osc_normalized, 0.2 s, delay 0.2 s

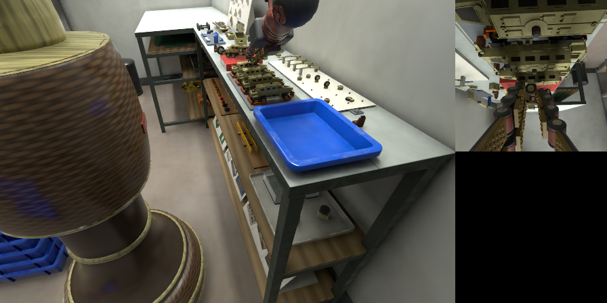R 537 182 858, 1 85 -53, -100 1 0, 15. Base. Camera 303 -500 1052, 16 77 -62, 97 -23 -4

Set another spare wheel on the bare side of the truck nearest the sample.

[0.000, -0.002, -0.067, 0.004, -0.012, 0.007, 0.89, 0.000, 0.000, 0.000]
